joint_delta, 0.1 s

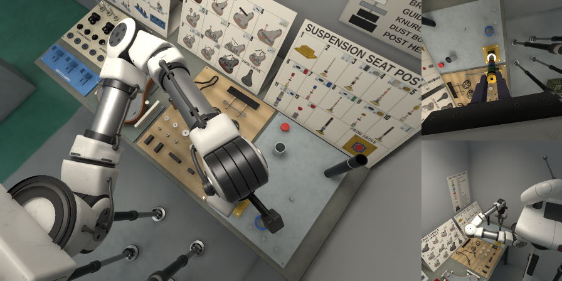R joints -26 95 64 135 -112 -104 156, 469 -205 281, 0 0 -100, -100 -1 0, 19. Torso joints 663. Base. Camera 423 -232 790, 19 26 -95, 60 -80 -9

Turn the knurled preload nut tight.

R500500500500500500500510
